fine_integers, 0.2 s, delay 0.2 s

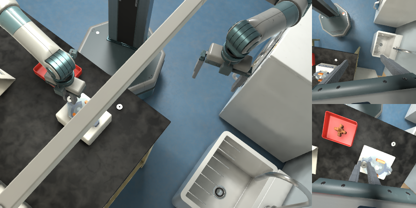R 667 18 143, 0 0 -100, 11 99 0, 24. L 503 489 335, 1 0 -100, 0 100 0, 128. Camera 1070 331 1282, -40 0 -92, -30 94 13
66727,1806,14255,-1798,-31336,-18,2375,50338,48851,33524,-4,31365,-16,12800

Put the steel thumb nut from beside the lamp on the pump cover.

66750,1822,13031,-1804,-31339,-12,1435,50334,48834,33529,-1,31363,-21,12800
